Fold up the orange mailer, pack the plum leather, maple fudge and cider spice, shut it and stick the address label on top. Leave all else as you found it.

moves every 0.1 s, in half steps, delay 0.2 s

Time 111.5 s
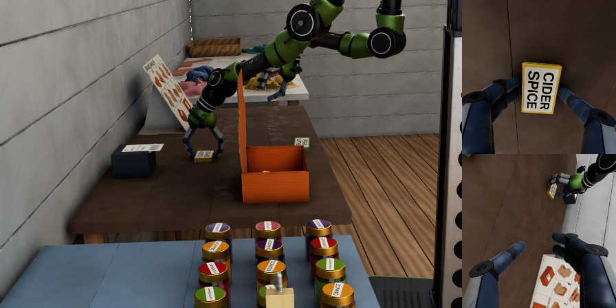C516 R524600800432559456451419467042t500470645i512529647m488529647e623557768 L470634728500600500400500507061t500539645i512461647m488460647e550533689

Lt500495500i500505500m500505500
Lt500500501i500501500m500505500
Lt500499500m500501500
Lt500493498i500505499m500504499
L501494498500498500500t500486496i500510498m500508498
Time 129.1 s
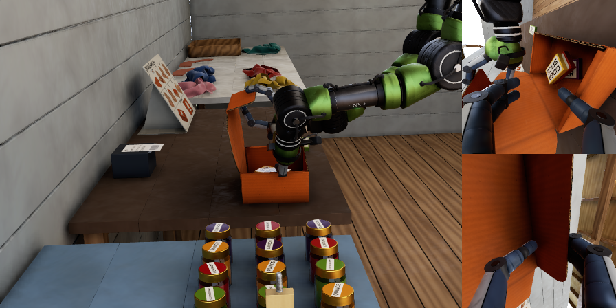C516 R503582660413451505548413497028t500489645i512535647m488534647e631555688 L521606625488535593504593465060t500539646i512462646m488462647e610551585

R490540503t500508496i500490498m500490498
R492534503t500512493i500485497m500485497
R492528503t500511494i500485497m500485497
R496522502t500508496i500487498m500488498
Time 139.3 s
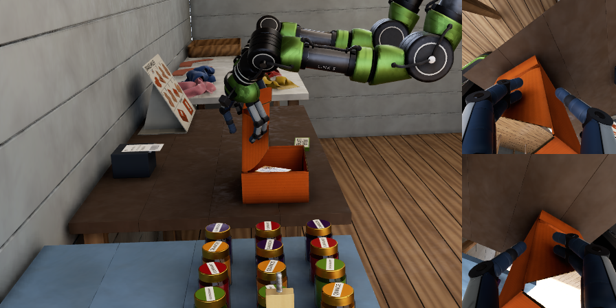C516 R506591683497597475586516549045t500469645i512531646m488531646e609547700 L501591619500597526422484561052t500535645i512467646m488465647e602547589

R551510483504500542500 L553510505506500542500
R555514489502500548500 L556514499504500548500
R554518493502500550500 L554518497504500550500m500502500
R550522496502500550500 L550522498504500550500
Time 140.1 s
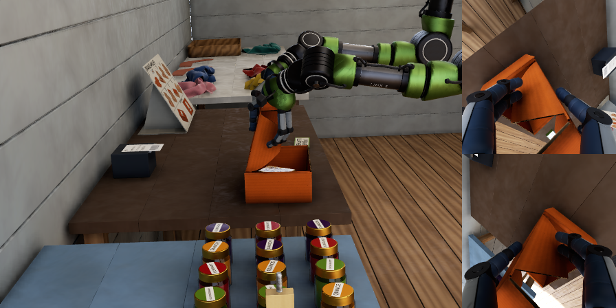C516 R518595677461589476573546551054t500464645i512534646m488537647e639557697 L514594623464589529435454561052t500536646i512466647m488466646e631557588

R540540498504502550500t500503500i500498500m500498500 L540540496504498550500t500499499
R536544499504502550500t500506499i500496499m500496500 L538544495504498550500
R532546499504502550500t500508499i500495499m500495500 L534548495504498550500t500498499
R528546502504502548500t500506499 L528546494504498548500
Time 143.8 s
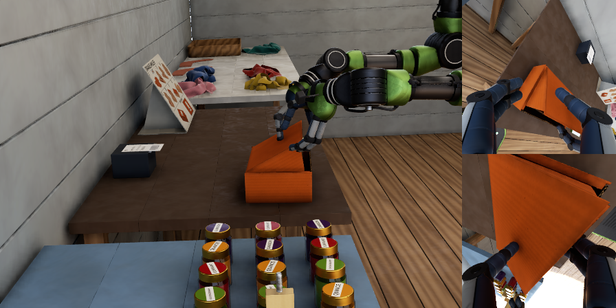C516 R535607656477592467590533528063t500459646i512541647m488538646e648558696 L529590603445577533468444576052t500535645i512466647m488466647e650557588

Rm500498500 L505492490495504494500
R506504501502498498500
L502496500
Rt500503500i500496500m500501500
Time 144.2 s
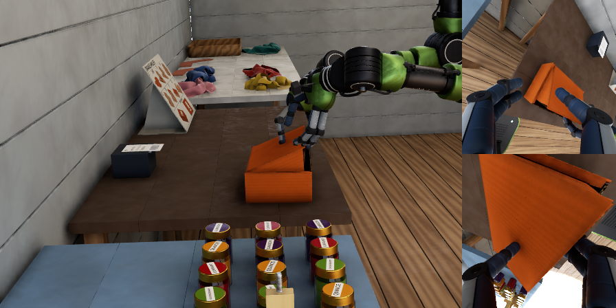C516 R536609656478592467591532528060t500461645i512541647m488534646e649558696 L530587597454583531468452582052t500535645i512466647m488466647e645558587

Rt500502500i500497500
R504502502502498496500t500501500i500498500
R504498502507494487500t500501500i500499500m500499500
R505496506514488479500t500499500i500501500m500501500
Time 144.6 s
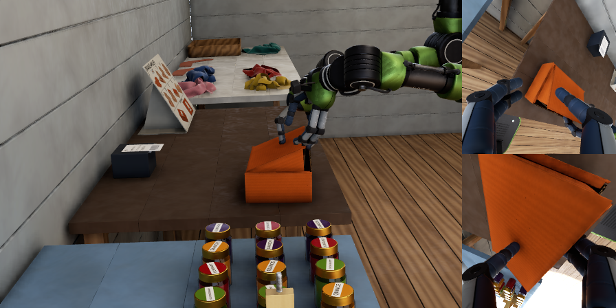C516 R536609656479592468591531529060t500460645i512541647m488534646e648558696 L530586597454584530468453582052t500535645i512466647m488466647e645558587

R507498507520482472500t500499500i500502500m500502500
R509502509521478468500t500498500i500503500m500504500
R511506509519476466500t500497500i500503500m500506500
R511510511517474466500t500496500i500504499m500509500
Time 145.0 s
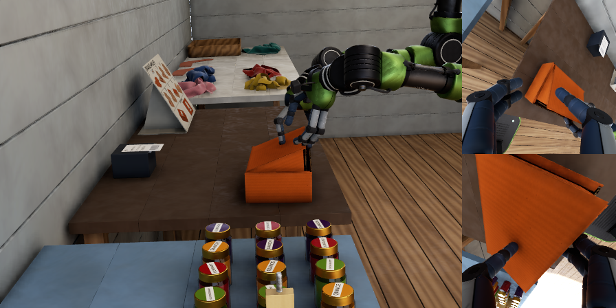C516 R536609656487595471591523534065t500458645i512544647m488535646e644557695 L530586597454584530468453582052t500535645i512466647m488466647e645558587

R509516509515474469500t500496500m500508500
R505522508514476473500t500498501i500502500
R502526504512480477500i500498500
R502526504508484481500i500497500
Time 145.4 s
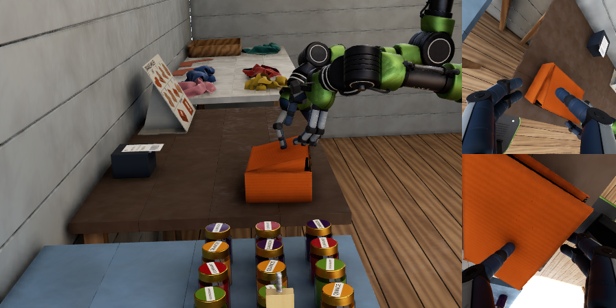C516 R538610658506598481588504547076t500452645i512548646m488543646e635556694 L530586597454584530468453582052t500535645i512466647m488466647e645558587

R502518502t500502500
R502510502503494492500t500505500i500498500m500497500
Rt500510500i500495500m500494500
Rt500502500i500499500m500501500
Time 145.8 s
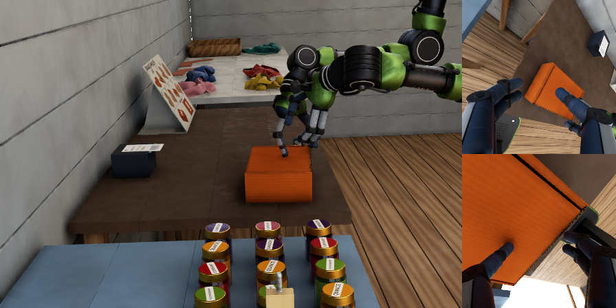C516 R538614659518598487583492555078t500451645i512546646m488545646e628554692 L530586597454584530468453582052t500535645i512466647m488466647e645558587

Rt500502500
hold
Rt500500501
hold
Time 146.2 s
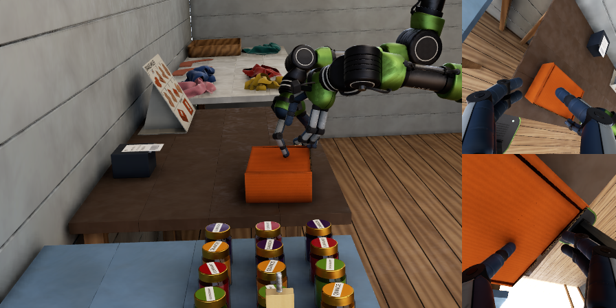C516 R538614659519597487583491556073t500454645i512544646m488543646e627554692 L530586597454584530468453582052t500535645i512466647m488466647e645558587

R506498501t500506501i500495500m500495500
R512474505t500512500i500488500m500488500
R521444508i500488500m500488500
R523416512500500500500t500512500i500488500m500488500
R524410520504494502500t500512500i500488500m500488500
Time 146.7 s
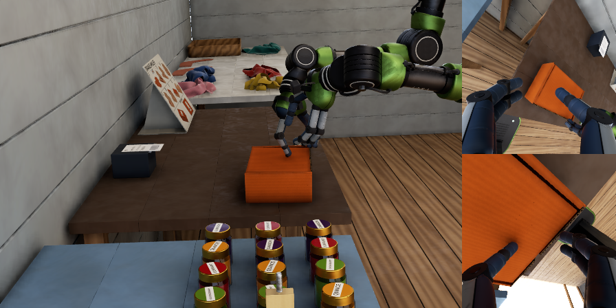C516 R539613659520597488583490556061t500460646i512538646m488539646e627554692 L530586597454584530468453582052t500535645i512466647m488466647e645558587

R511432551517476507500t500505500i500497500m500496500
R491458585531454511500t500507498i500494499m500494499
R476480615543438514500t500504500i500496500m500497500
R467490629550428516500t500504500m500496500
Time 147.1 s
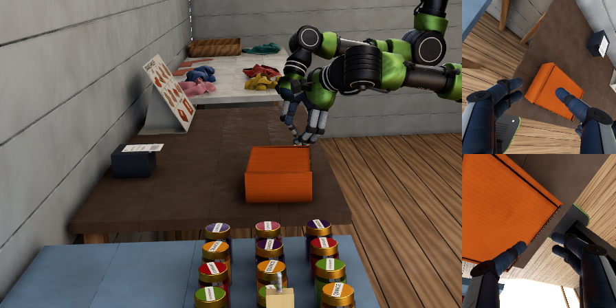C516 R542601663518598493580490560040t500471646i512528647m488528646e630555693 L530586597454583530468453582052t500535645i512466647m488466647e645558587

R466492634552426516500t500502500i500498500m500498500
R468492635550424516500t500512497i500491498m500490498
R468490633549424514500t500501500i500499500m500498500
R466490634547424514500t500505499i500496499m500496499
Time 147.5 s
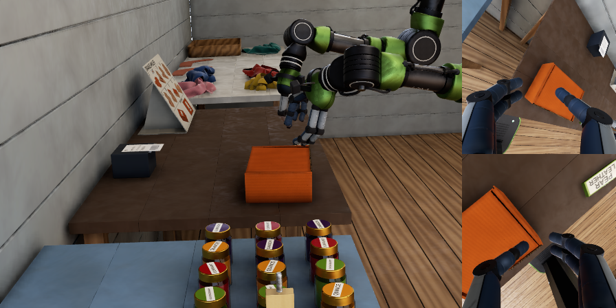C516 R536599683507597522555478581032t500476645i512524646m488525646e627554694 L530586597454584530468453582052t500535645i512466647m488466647e645558587

R464490634547426512500t500495502i500503501m500503501
R465490626543432510500
R476492590531452505500
R486494551518472504500
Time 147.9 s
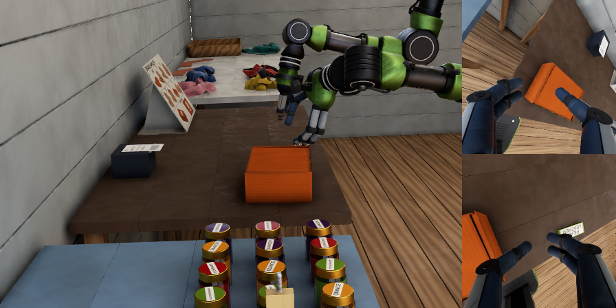C516 R530598704486589544524460589025t500479645i512521646m488521646e627554696 L530586597454584530468453582052t500535645i512466647m488466647e645558587

R496496520508488501500t500499500
hold
hold
hold
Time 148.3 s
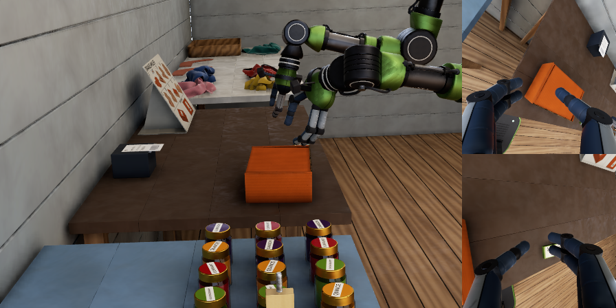C516 R527597713477584550510451587029t500476646i512523646m488523646e627554698 L530586597454584530468453582052t500535645i512466647m488466647e645558587

B501500502
B506499511
B515498527
R498500500 B525497544
B534496558
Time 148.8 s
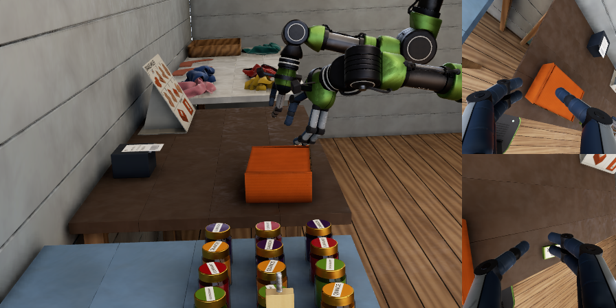C516 R525596712476584549509451587030t500476646i512523646m488523646e625554697 L530586596454583530467453582052t500535645i512466647m488466647e645558587

B539495566
B540496569
B538496566
B533497557
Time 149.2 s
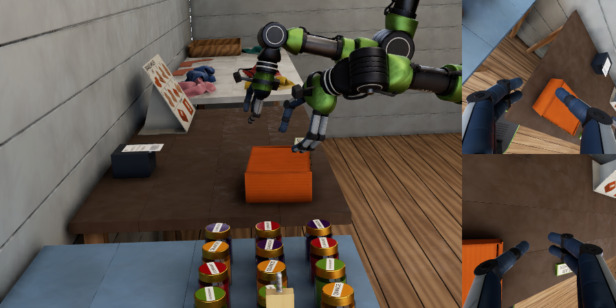C516 R503597691469584545496451587030t500476646i512523646m488523646e605554692 L526586578450584522455453576052t500535645i512466647m488466647e641558586

B524497543
B514498526
hold
hold
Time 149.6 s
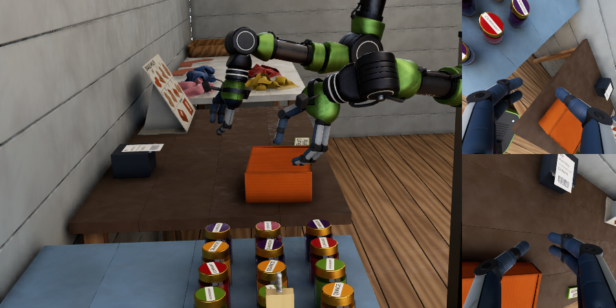C516 R483597665462584540481451585030t500476646i512523646m488523646e584554683 L524587557447584514443453568052t500535645i512466647m488466647e637558584

hold
hold
hold
hold
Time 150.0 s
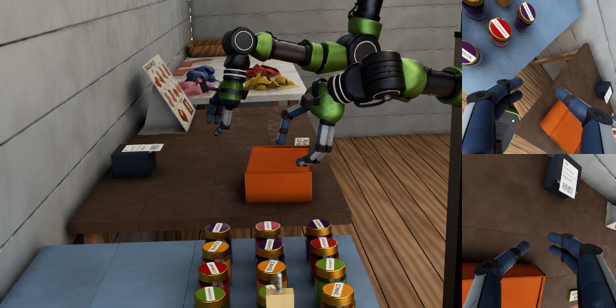C516 R483596663461584539480451585030t500476646i512523646m488523646e582554682 L525586555446583513442453567052t500535645i512466647m488466647e637558584

hold
hold
hold
R480508536514472510500
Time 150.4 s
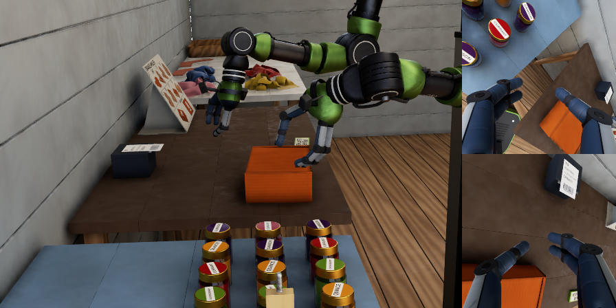C516 R482597663461584539480451585030t500476646i512523646m488523646e581554682 L524587555447584513442453567052t500535645i512466647m488466647e636558584

R454518573530442520500
R433528606542418528500
R424528623550406530500
R421526628552402530500
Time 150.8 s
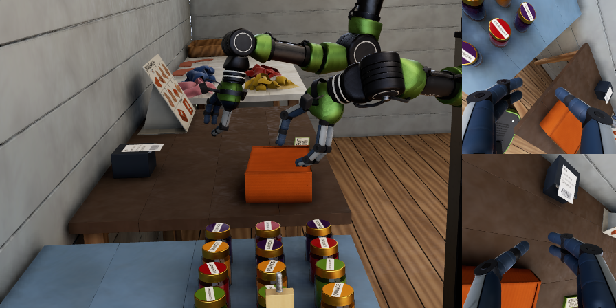C516 R479597666454580539473446580030t500476646i512523646m488523646e582554683 L525586555447584513442453567052t500535645i512466647m488466647e636558584

R418524633555402529500
R417522635555400529500
R420518632553406526500
R443512601540430521500
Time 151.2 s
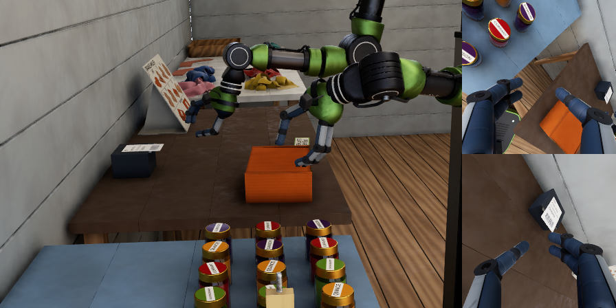C516 R466601685426562527453424544030t500476646i512523646m488523646e585555687 L525586555447584513442453567052t500535645i512466647m488466647e636558584

R467504562526458513500
hold
hold
hold
